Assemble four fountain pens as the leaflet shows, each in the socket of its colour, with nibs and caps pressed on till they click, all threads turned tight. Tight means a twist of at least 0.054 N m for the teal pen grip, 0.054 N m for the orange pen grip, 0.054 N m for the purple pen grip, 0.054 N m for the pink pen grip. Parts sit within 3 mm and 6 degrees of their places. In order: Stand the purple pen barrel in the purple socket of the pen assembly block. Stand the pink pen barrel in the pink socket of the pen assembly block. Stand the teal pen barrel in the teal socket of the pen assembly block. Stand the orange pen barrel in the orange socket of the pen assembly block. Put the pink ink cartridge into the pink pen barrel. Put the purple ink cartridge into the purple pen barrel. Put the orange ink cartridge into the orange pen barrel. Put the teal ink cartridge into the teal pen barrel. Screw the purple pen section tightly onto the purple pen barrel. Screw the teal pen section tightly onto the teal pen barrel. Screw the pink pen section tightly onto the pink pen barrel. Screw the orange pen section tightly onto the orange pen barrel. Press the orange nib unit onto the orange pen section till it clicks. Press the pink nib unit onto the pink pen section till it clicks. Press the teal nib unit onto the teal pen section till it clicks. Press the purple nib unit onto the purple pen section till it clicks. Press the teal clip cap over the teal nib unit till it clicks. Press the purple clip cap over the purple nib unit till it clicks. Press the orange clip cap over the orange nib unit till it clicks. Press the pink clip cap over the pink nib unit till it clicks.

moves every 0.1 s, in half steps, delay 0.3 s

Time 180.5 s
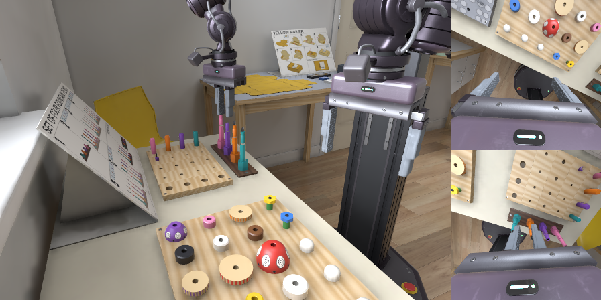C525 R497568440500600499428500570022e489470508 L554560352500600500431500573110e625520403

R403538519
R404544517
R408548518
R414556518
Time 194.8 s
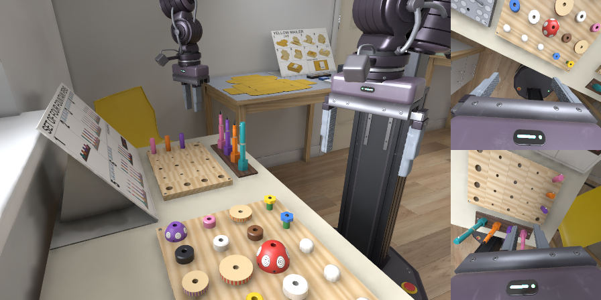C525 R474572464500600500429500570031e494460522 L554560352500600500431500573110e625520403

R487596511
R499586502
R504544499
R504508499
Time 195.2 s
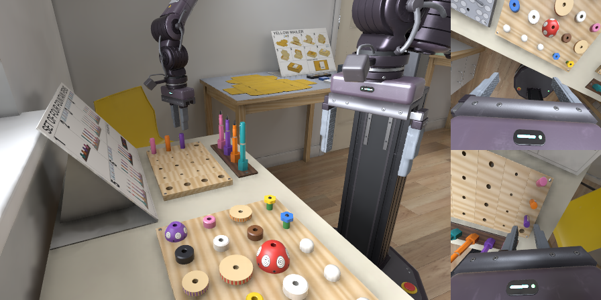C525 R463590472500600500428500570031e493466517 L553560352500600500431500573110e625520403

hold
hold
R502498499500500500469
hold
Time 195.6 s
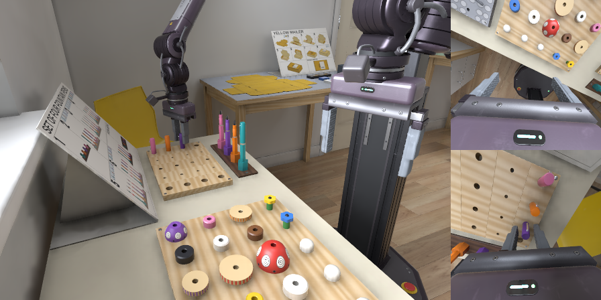C525 R463599472500600500428500570031e493473512 L554560352500600500431500573110e625520403

hold
hold
hold
hold
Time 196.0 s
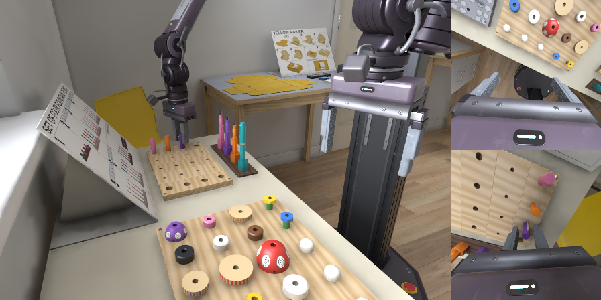C525 R463599472500600500428500570022e493473512 L554560352500600500431500573110e625520403

R502482501
R502440501
R508408500
R519402497
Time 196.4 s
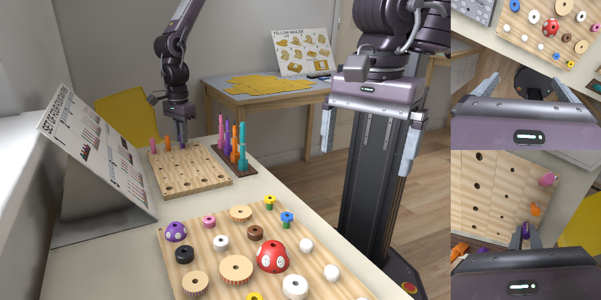C525 R463599472500600500428500570014e493473512 L554560352500600500431500573110e625520403

R536406491
R558412487
R573420483
R584428482
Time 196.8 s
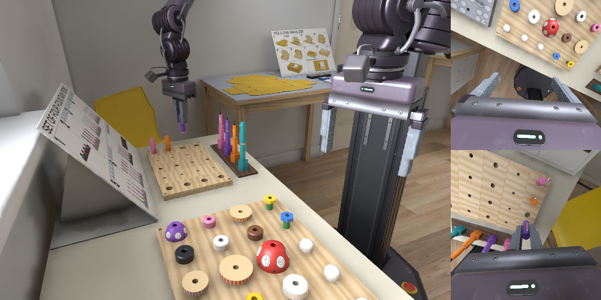C525 R466580471499600500429500570014e494463520 L554560352500600500431500573110e625520403

R593438480
R598452477
R593472478
R573502485
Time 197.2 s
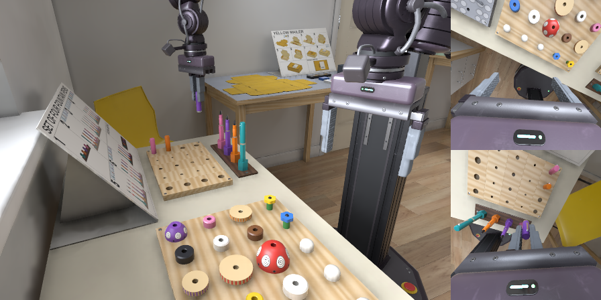C525 R482563468499600500428500570014e497453527 L554560352500600500431500573110e625520403

R546524490
R522528496
R506520500
hold
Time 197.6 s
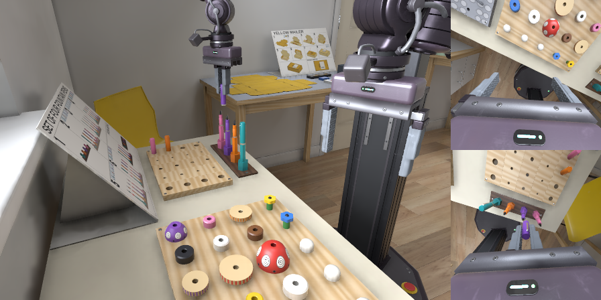C525 R500560463500600500429500570014e497452528 L554560352500600500431500573110e625520403

hold
hold
hold
R502516501
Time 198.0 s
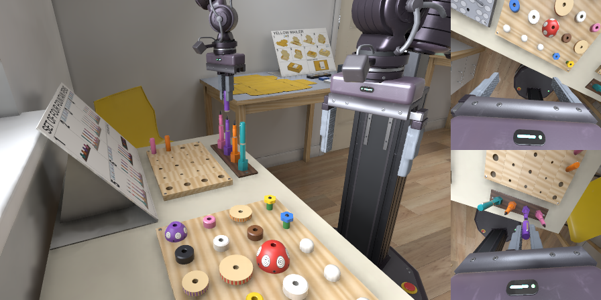C525 R501563463500600500428500570014e497455527 L553560352500600500431500573110e625520403

R502534501
R502542501
R502544499
R504546499
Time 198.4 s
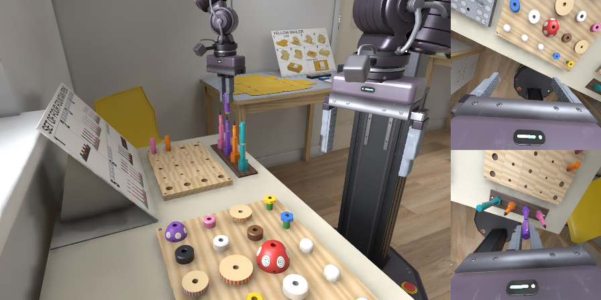C525 R501566463500600500429500570014e497455526 L554560352500600500431500573110e625520403

R502544501e494522484
R502538501e494518484
R502528499
R503520503
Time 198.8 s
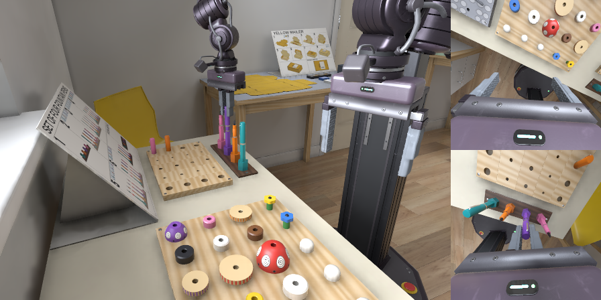C525 R501576463500600500428500570014e496461524 L554560352500600500431500573110e625520403

hold
hold
R503510503
R503502503500500500517
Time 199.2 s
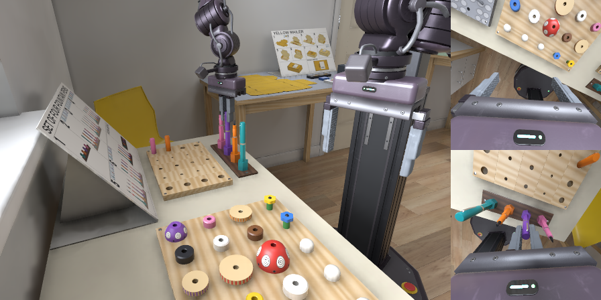C525 R501579463499600500428499570014e495463522 L554560352500600500431500573110e625519403

R503500503
hold
hold
hold
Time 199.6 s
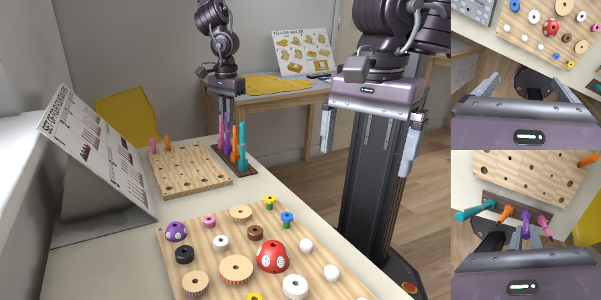C525 R501579463500600500428500570014e495463522 L553560352500600500431500573110e625520402

hold
R502490499
R502458499
R496424501
